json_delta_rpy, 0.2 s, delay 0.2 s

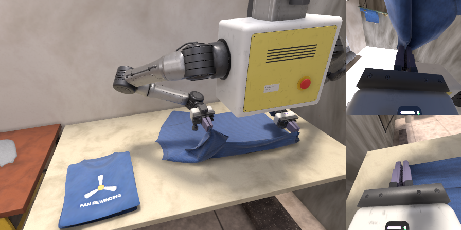R 108 -271 87, -98 0 -20, 0 100 0, 4. L 101 166 192, -97 -5 -25, 5 -100 0, 4. Base. Camera -626 453 688, 86 -16 -49, -22 -97 -6

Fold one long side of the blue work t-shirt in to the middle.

{"right": {"position": {"x": -5.1, "y": 0.6, "z": -3.6}, "grip": 0.01}, "left": {"position": {"x": -10.5, "y": 0.4, "z": -10.3}, "rotation": {"roll": 0.0, "pitch": 0.0, "yaw": 0.9}, "grip": 0.00}}
